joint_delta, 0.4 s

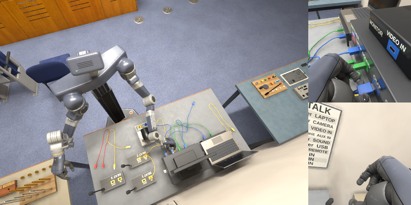R joints 73 58 -24 121 35 -106 39, 412 -469 478, 46 -3 -89, 61 -72 34, 17, tips 15 25 125, 15 69 126, 7 43 75, -10 40 66, -22 39 60. L joints 4 46 -49 50 -14 -68 126, 699 131 126, 54 -20 -82, -34 -94 0, 7, tips 15 -31 124, 15 -61 125, 7 -45 62, -10 -43 56, -22 -41 51. Torso joints 710. Base. Camera 745 -112 1477, -32 28 -90, 67 75 0

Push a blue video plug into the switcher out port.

R499500499499499501500501t500500500i500500499m500500500r500500500l500500500 L494505501488501508503493t504479493i504521491m500500500r500500500l500500500 B500500500
